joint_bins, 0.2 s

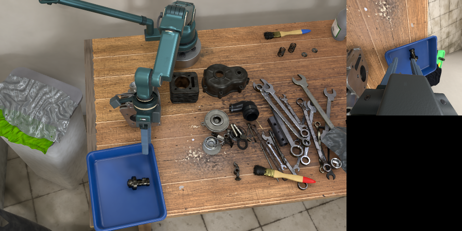R joints 19 42 62 6 55 -97, 415 -164 116, 37 -4 -93, 90 -25 37, 36. Camera 916 -188 1165, -49 9 -87, 13 99 3

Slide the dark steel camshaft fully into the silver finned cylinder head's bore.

140 151 117 143 97 65 115
